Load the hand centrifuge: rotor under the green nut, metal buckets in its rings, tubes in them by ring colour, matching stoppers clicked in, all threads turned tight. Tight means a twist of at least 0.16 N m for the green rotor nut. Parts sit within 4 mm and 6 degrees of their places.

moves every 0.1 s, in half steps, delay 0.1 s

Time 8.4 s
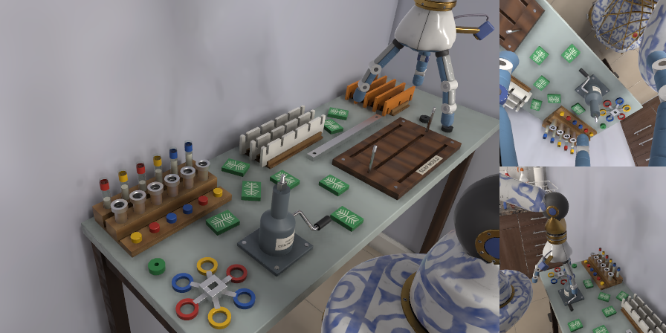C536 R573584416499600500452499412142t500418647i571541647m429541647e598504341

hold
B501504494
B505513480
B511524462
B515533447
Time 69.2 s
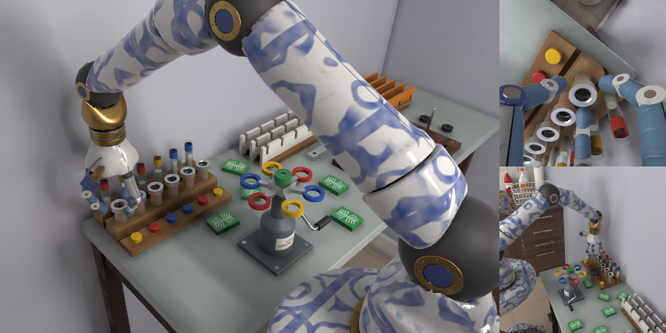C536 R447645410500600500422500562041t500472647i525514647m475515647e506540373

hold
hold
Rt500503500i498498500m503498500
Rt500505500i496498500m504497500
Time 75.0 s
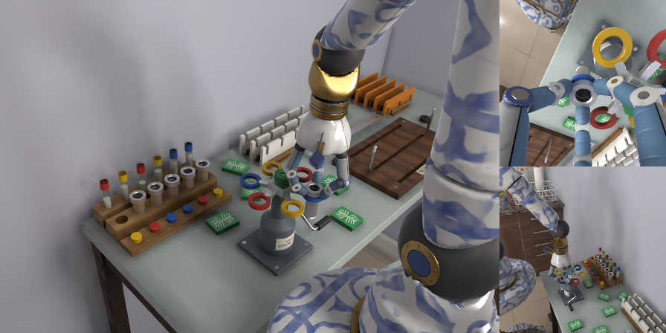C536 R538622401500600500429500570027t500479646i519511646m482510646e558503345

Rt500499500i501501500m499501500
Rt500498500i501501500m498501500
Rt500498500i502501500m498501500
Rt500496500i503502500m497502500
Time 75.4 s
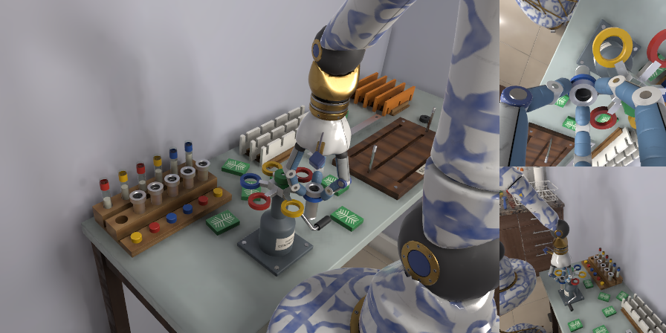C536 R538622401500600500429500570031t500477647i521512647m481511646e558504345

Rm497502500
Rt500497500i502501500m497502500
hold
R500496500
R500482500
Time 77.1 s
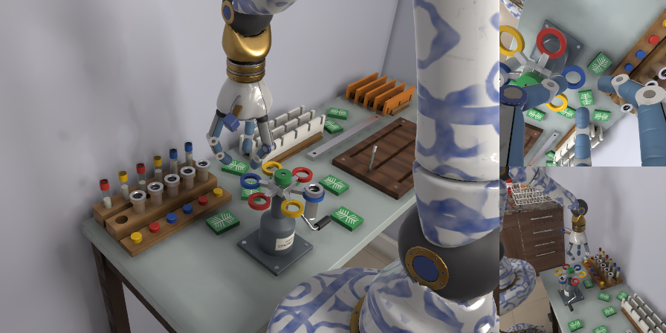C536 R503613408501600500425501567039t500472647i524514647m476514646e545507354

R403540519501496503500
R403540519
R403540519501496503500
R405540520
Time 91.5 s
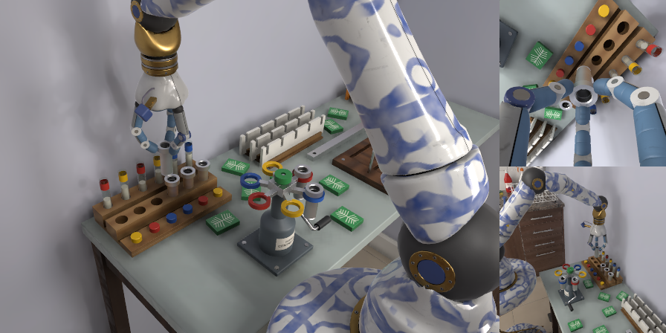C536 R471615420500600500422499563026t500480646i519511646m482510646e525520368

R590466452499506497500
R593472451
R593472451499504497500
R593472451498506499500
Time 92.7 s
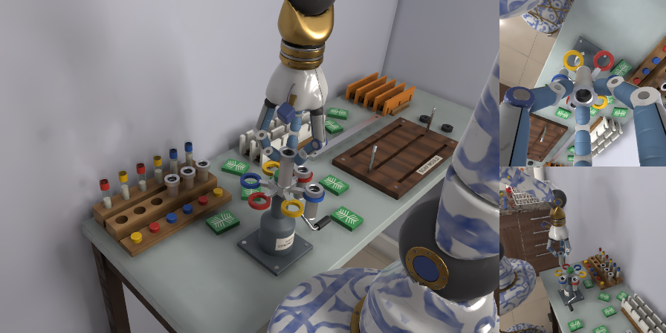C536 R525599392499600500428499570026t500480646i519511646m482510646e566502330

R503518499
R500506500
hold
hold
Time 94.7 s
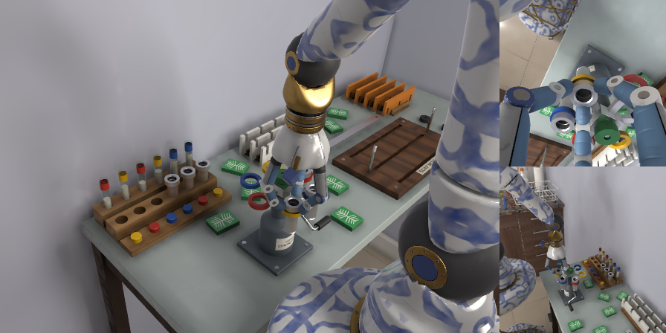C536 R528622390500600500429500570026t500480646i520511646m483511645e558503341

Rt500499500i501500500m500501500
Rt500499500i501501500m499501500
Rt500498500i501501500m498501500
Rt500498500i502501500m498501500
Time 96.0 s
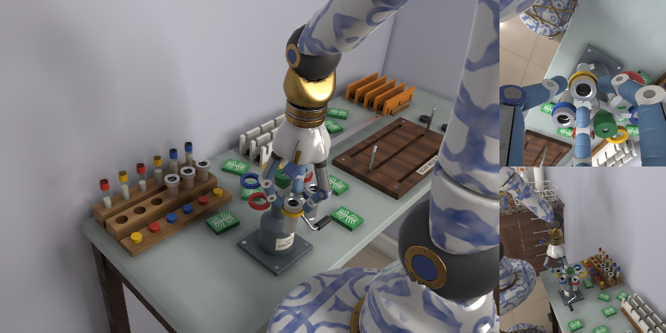C536 R528619391500600500429500570039t500472647i524513647m476514647e560503338

R453450536500496500500
R430476551500496500500
R418504559498496499500
R418522559499496502500
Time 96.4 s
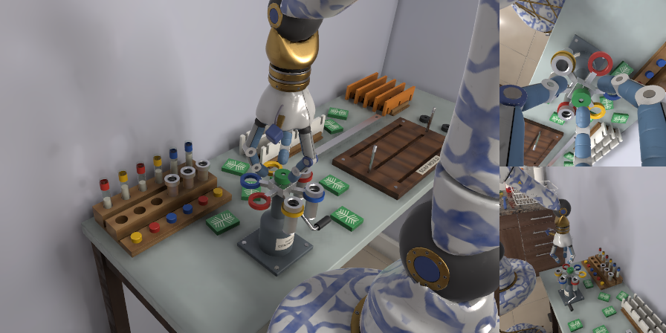C536 R519608397500600500427500569040t500472647i524513647m476514647e558503340

R418530559501496503500
R418530559501494503500
R416530559
R418530559502496501500
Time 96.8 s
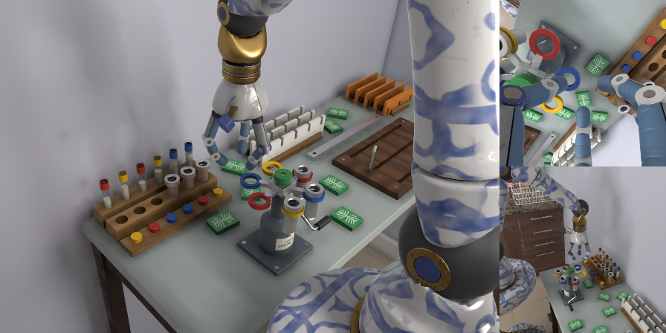C536 R501613409500600499425501566040t500472647i524513647m476514647e544508355

R418530559502494501500
R418530559
R418530559501496503500
R422530556501496503500
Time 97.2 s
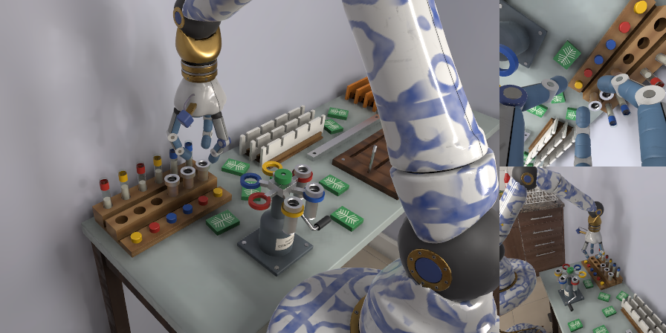C536 R482620423501600499423501564040t500472647i524513647m476514647e527521371

R435540548501496503500
R453548536502496501500
R473546520
R489536507
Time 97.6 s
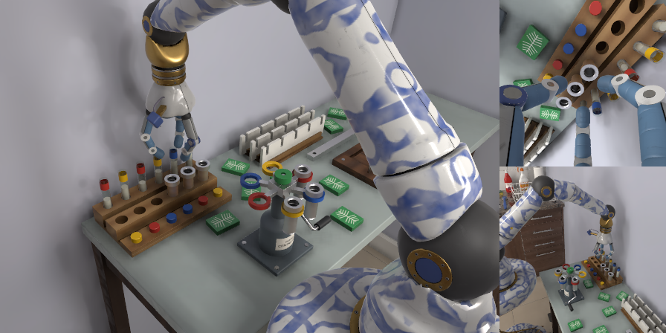C536 R470627431501600499421501561040t500472647i524513647m476514647e520530378

R497518501
R500506500501500503500
hold
hold
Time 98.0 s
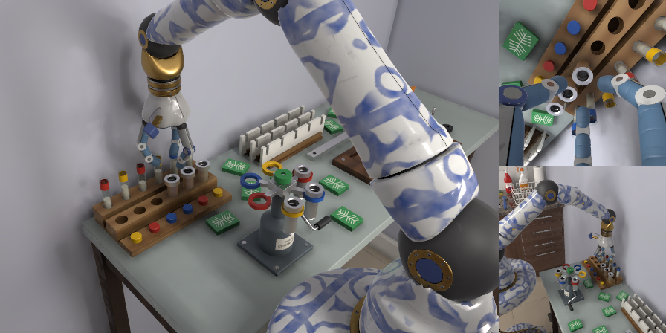C536 R468632432500600500421500561040t500472647i524513647m476514647e518533379

R500516500
R500534500
R502546501
R502548501
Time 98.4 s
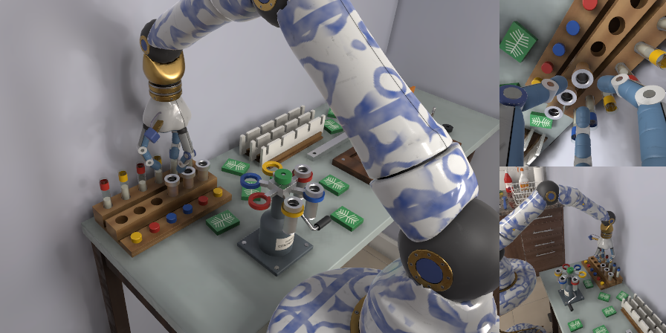C536 R468636432500600500421500561040t500472647i524513647m476514647e517534380

R500544500
R499532502
R500518500
hold
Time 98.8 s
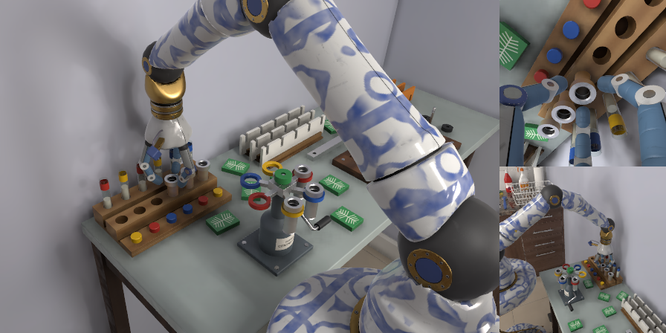C536 R469645432500600500421500561040t500472647i524513647m476514647e515539382

hold
hold
Rt500505500i495498500m505497500
hold
Rt500505500i495498500
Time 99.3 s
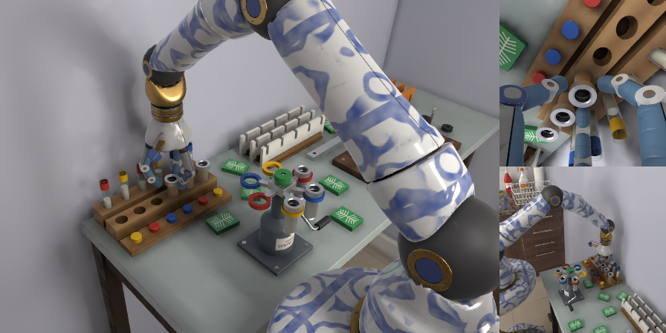C536 R469645432500600500421500561038t500473647i523513647m477514647e515539382

Rt500505500i495497500m505497500
Rt500505500m505497500
Rt500503499i497498498m504498498
Rt500506496i492495495m508495495
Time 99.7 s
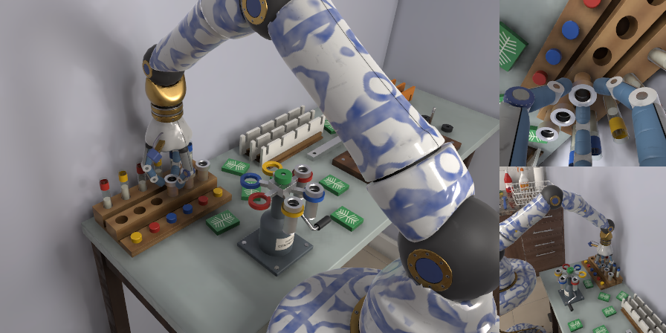C536 R469645432500600500421500561028t500478648i519511647m482511648e515539382

Rt500510494i486492492m513492492
R500488500t500511495i486492493m514492493
R500470500m513492494
R503446499
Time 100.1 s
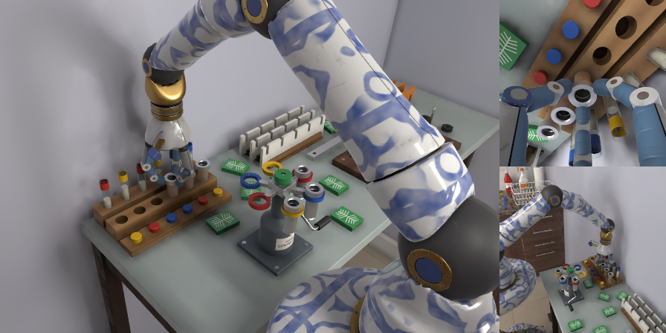C536 R469644432500600500421500561026t500479646i518511646m483510646e516538382

R505422498
R518410485500502500500
R537414469
R554424452500504500500
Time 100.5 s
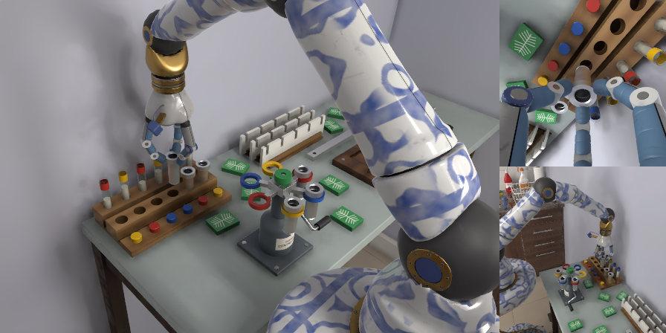C536 R471628430499600500421499562026t500479646i518511646m483510646e520531378

R567438442499506497500
R573446435499506497500
R576448434498506499500
R578448435498506499500
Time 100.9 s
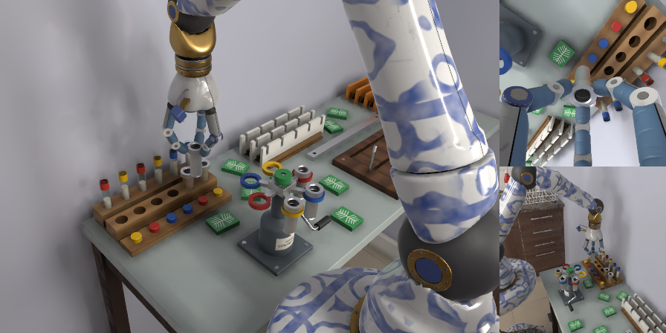C536 R485615418499600501424499565026t500479646i518511646m483510646e532516366

R578450435499506497500
R576450434499506497500
R574450434498506499500
R572458437498506499500
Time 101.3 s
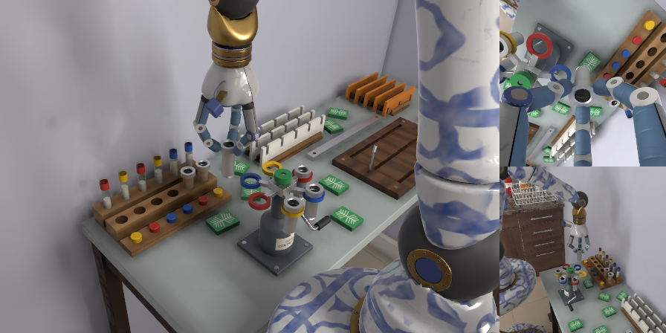C536 R501604405499600501426499568026t500479646i518511646m483510646e547506350

R566476443499506497500
R550498459
R525520477
R508524495
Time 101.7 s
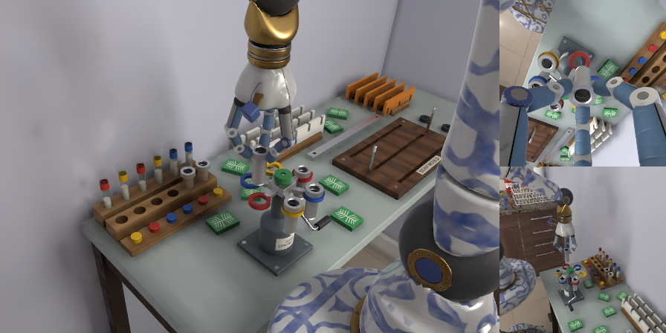C536 R513601394499600501429499570026t500479646i518511646m483510646e559503337

R500514500498502499500i488491494m513493493
hold
hold
hold
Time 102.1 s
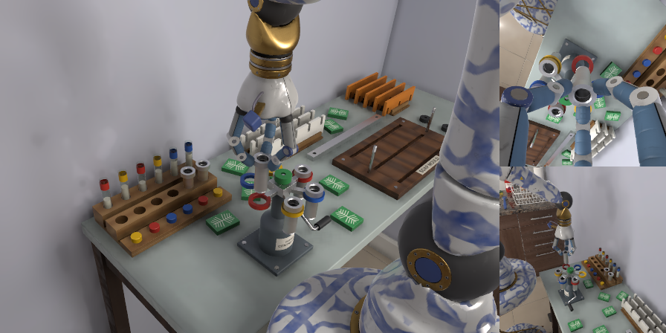C536 R513603394500600500429500571026t500478646i519510646m483510646e559503338

R500514500
R501526498
R500530500
R500526500
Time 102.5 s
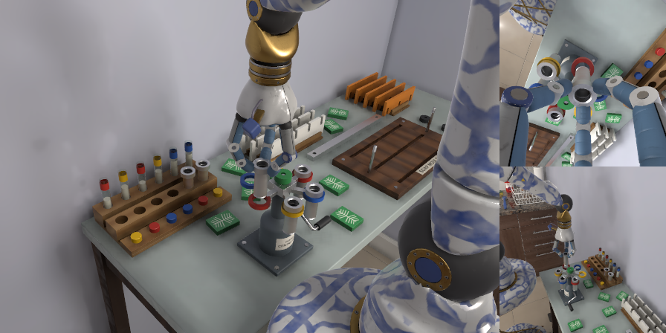C536 R514607394500600500429500571026t500478646i519510646m483510646e558503339

R500530500
R500538500i486493494m511493495
R500546500
R500550500
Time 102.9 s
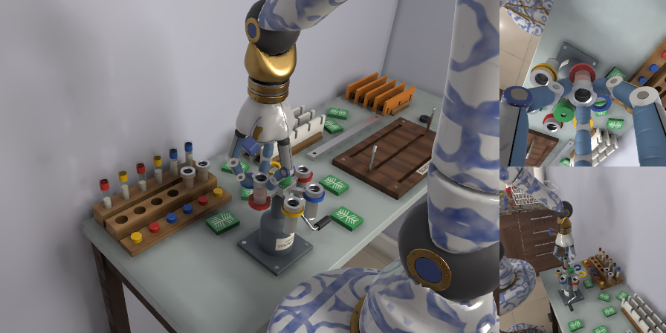C536 R513614394500600500429500571026t500478646i519510646m483510646e555503342

R500542500
R500530500
hold
R501504498
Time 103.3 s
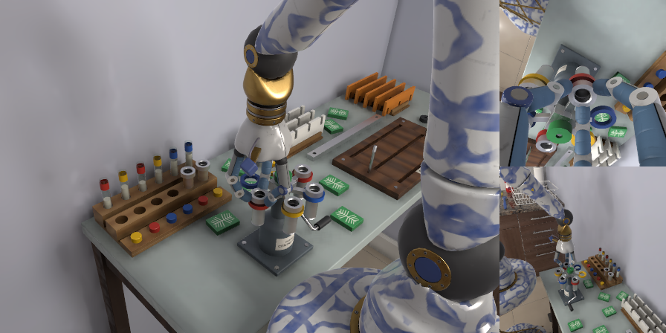C536 R513622394500600500429500571026t500479646i518511646m483510646e551505347

hold
hold
R500500500
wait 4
R500500500
hold
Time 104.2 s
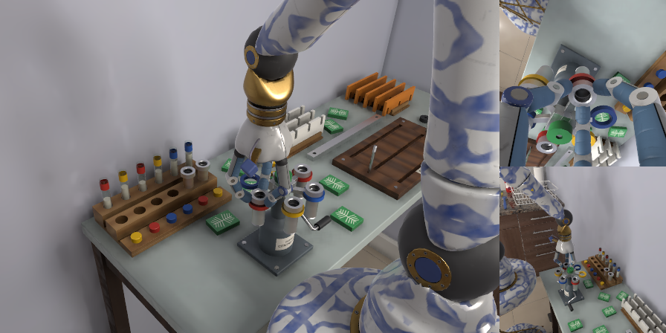C536 R513622394500600500429500571026t500479646i518511646m483510646e551505347

Ri487491493m512492494
Rm511493494
Rt500505498i494496497m506497497
Rt500500499i500501500m500501500
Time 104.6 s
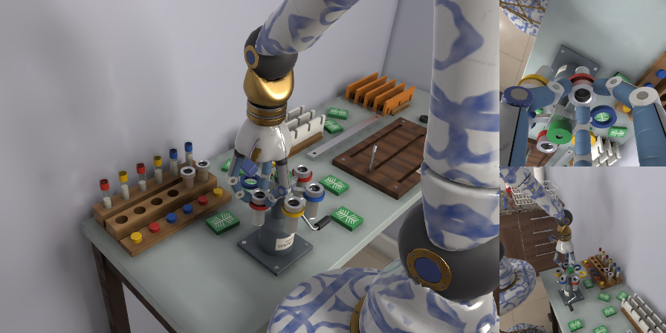C536 R513622394500600500429500571026t500478646i518510646m483510646e551505347

Rt500499500i501501500m499501500
Rt500499500i501501500m498501500
Rt500498500i501501500m498501500
Rt500497500i502502500m497501500
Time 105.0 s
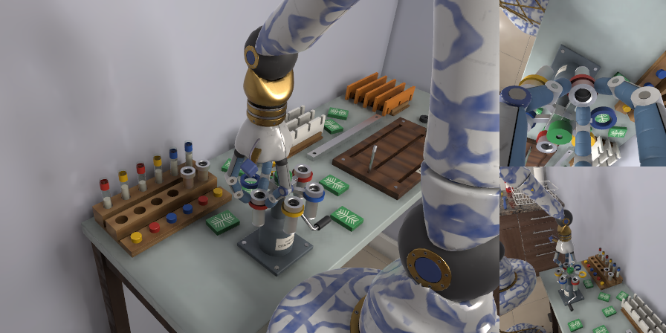C536 R513622394500600500429500571030t500477646i520512647m481512646e551505347

Rt500496500i503502500m497501500
Rm496502500
Ri502501500
hold
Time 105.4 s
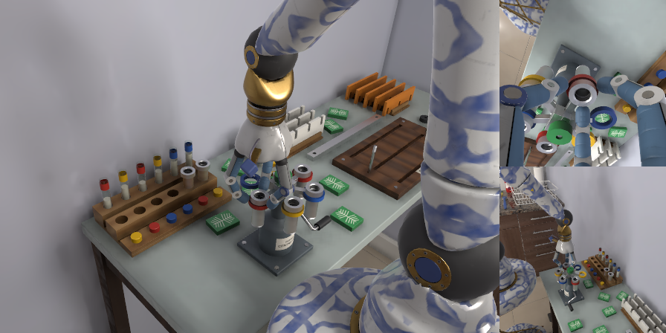C536 R513622394500600500429500571038t500473646i523514647m478513646e551505347

R500488500i501500500
R500470500
R492448510500498500500
R480432525
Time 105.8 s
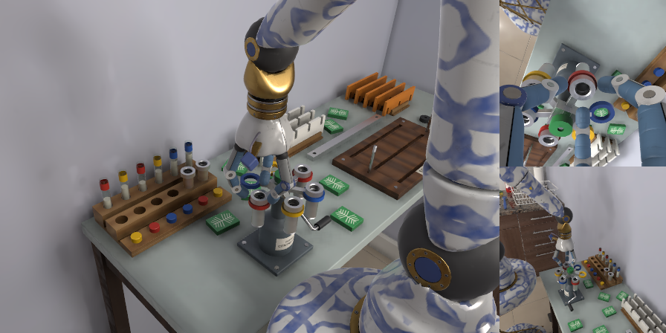C536 R513618394500600500429500571039t500472646i524514647m476514646e552504345

R464450546500496500500
R447488568500494500500
R435520583498494499500
R433536584500494500500
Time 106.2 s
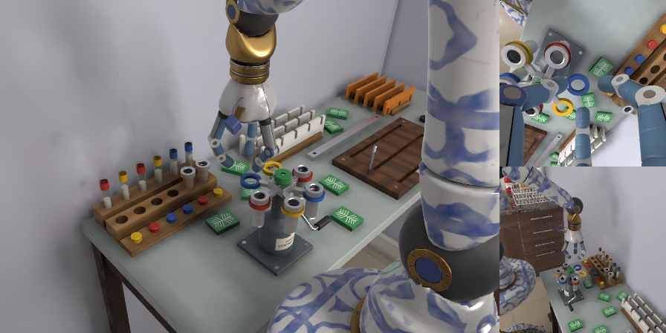C536 R504611405500600500427500568039t500472646i524514647m476514646e549505349

R433542582502494501500
R433544582502494501500
R435544583502494501500
R435544583502494501500
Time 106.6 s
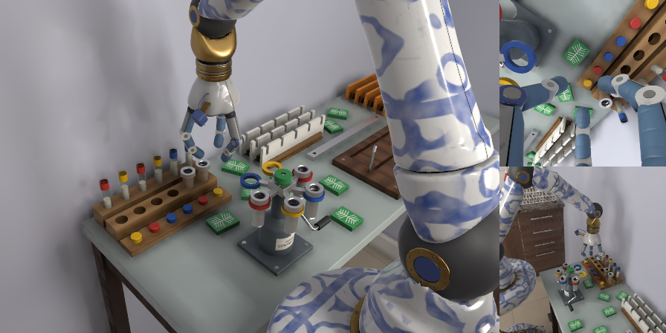C536 R490619422501600499424501565039t500472646i524514647m476514646e535514365

R439544578501494503500
R444542569501496503500
R460538549502496501500
R478532524
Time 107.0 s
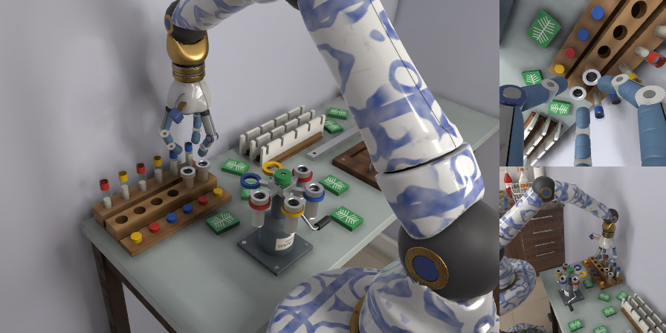C536 R478628437501600499422501562039t500472646i524514647m476514646e524529379

R490524509
R497514503
R499506502
hold
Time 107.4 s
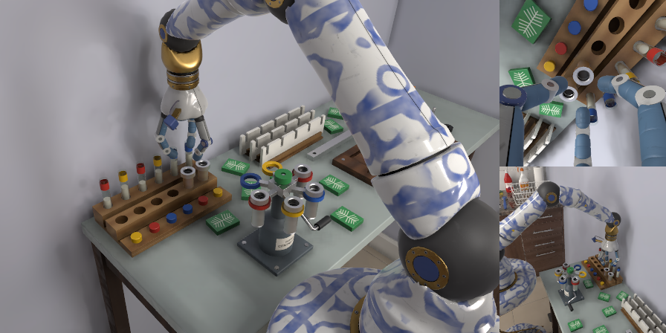C536 R476632440501600499421501561039t500472646i524514647m476514646e521534383

R500500500
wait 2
R500510500
R500524500
R500540500
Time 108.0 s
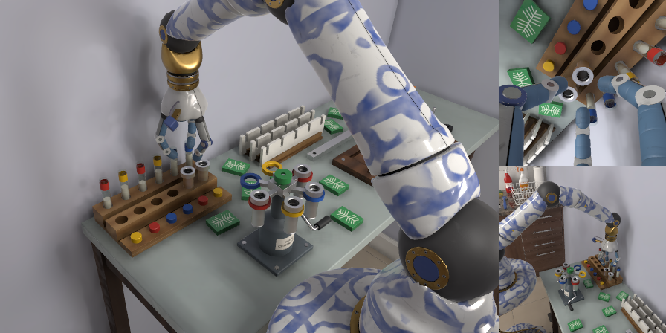C536 R476633440500600500421501561039t500472646i524514647m476514646e521534383

R500550500
R500548500
R500538500
R500522500
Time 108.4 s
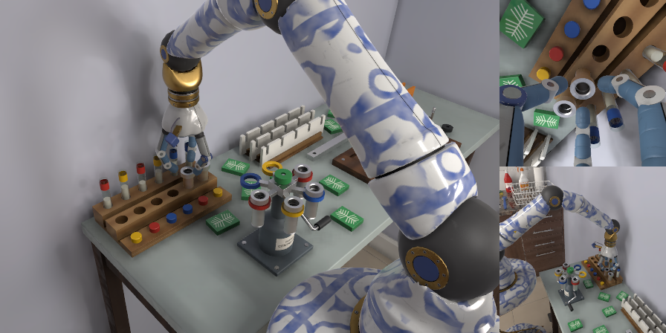C536 R476643440501600499421501561039t500472646i524514647m476514646e519538385

hold
hold
hold
hold
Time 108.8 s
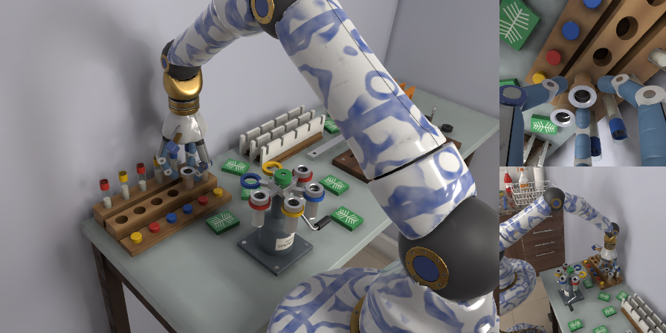C536 R476645440500600500421501561039t500472646i524514647m476514646e518540386

Rt500503501i497498500m502499501
Rt500504501i495497500m503498501
Rt500505500m504498500
Rt500506500i495497500m505497500
Rt500506500i495497500m505497500
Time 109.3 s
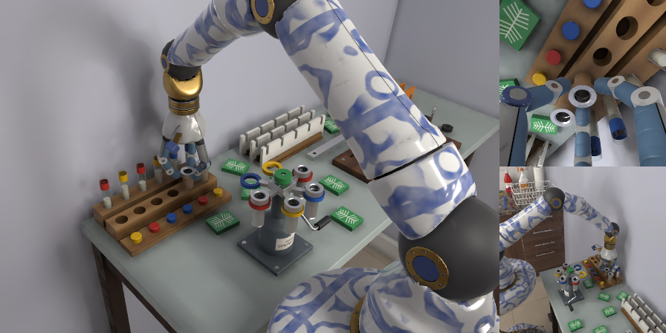C536 R476645440500600500421501561031t500477647i520511647m479512647e518540386

Rt500501500i499499500m501499500
Rt500505498i494496497m506496497
Rt500509495i489493494m511493494
R500496500t500512494i485492492m514492492
R500478500
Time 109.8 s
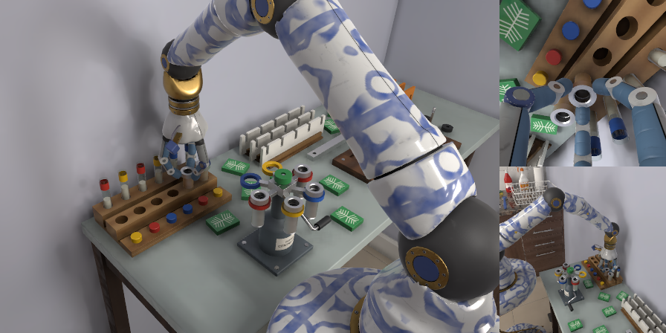C536 R476645440500600500421501561027t500479647i518510647m481511647e518540386

R502456501m513493494
R504430500i487491493
R510410497
R526402488500502500500
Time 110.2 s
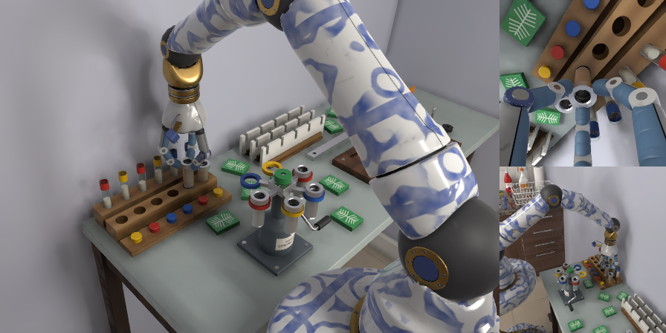C536 R476637440500600500421500561026t500479646i518511646m481511646e520535384

R545406476500504500500
R566422465500506500500
R581438460500506500500
R589448456498508499500
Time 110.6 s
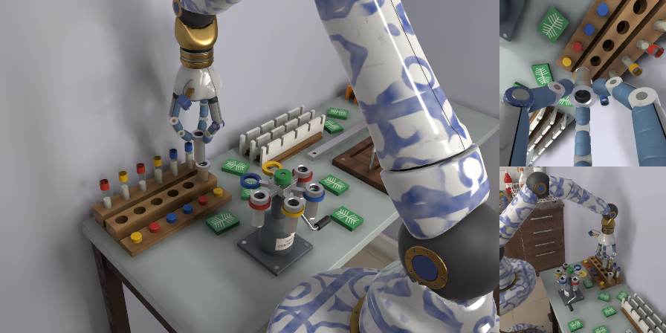C536 R485618435500600501423499563026t500479646i518511646m481511646e529523375

R592452453498508499500
R595454452498508499500
R592456453498506499500
R584460459499506497500
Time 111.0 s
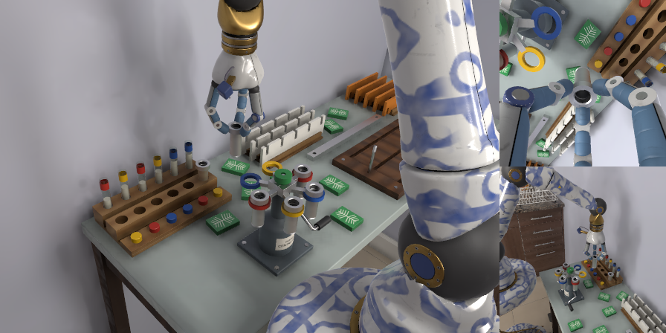C536 R504608426499600501426499567026t500479646i518511646m481511646e543511362

R571470464499506497500
R547492477
R526508488498502499500
R510512495
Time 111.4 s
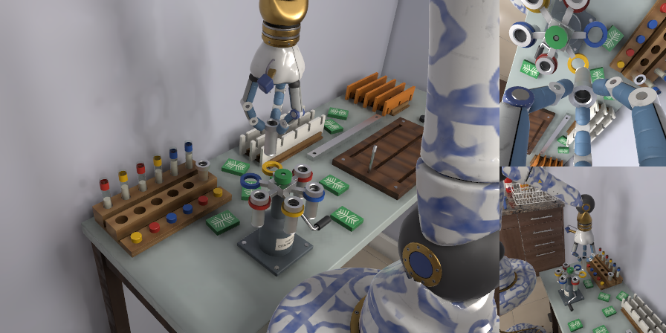C536 R518602419499600501429499570026t500479646i518511646m481511646e552506352

R505508498
hold
hold
R500500500
